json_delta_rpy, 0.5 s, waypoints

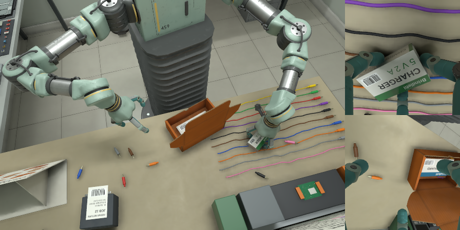R 372 -285 205, 0 31 -95, 25 92 30, 107, tips 0 -62 146, 53 31 146, -53 30 146. L 581 175 20, 0 0 -100, -40 92 0, 59, tips 0 36 146, 33 -19 146, -33 -19 146. Base. Camera 814 -277 944, -47 14 -87, 40 91 -7

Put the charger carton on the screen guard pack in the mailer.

{"right": {"position": {"x": -0.1, "y": 0.0, "z": 0.0}, "thumb": {"thumb_x": 0.0, "thumb_y": 0.2, "thumb_z": 0.0}, "index": {"index_x": 0.1, "index_y": -0.4, "index_z": -0.3}, "middle": {"middle_x": 0.4, "middle_y": -0.1, "middle_z": 0.0}}, "left": {"position": {"x": -5.8, "y": 1.1, "z": 65.8}, "grip": 0.31, "thumb": {"thumb_x": 0.0, "thumb_y": -8.3, "thumb_z": -1.9}, "index": {"index_x": -12.4, "index_y": 5.6, "index_z": -3.0}, "middle": {"middle_x": 11.0, "middle_y": 5.9, "middle_z": -2.9}}, "base": {"forward": 0.1, "left": 0.0, "turn_left": 0.0}}
